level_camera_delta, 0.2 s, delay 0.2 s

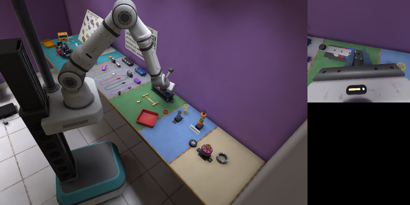R 158 734 956, 42 67 61, 83 0 -56, 23. Base. Camera 853, 4 67 74, 100 -7 0

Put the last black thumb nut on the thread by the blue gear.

R505504505500500500494 B500500500
